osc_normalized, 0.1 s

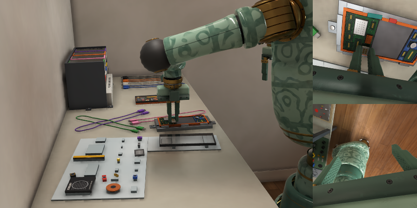R 379 -255 890, -1 0 -100, 0 -100 0, 110. L 472 229 801, 0 1 -100, -57 -82 0, 14. Base. Camera -504 1121 1285, 73 -61 -31, -65 -76 -3

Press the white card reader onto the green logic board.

[0.000, 0.000, 0.000, 0.000, 0.000, 0.000, -1.00, 0.000, 0.000, -0.014, 0.000, 0.000, 0.000, 0.86, 0.000, 0.000, 0.000]
